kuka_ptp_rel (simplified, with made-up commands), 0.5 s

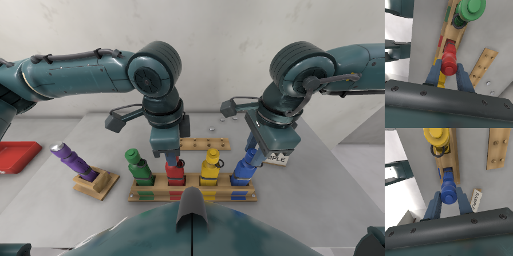R joints 116 48 -101 133 -71 85 169, 307 -151 208, 0 0 -100, 100 7 0, 31. L joints 95 26 -80 124 101 -98 -166, 307 49 208, 0 0 -100, 100 8 0, 31. Torso joints 347. Base. Head 0 45. Camera 111 0 497, 71 0 -71, 0 -100 0

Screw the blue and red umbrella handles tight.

R: PTP_REL {A1 -1.64, A2 0.17, A3 1.38, A4 0.21, A5 -0.85, A6 0.78, A7 -13.79}
R: GRIP(41.7)
L: PTP_REL {A1 1.09, A2 0.17, A3 -1.42, A4 0.05, A5 0.29, A6 1.27, A7 14.06}
L: GRIP(41.8)
SET_torso({t1 1.9})
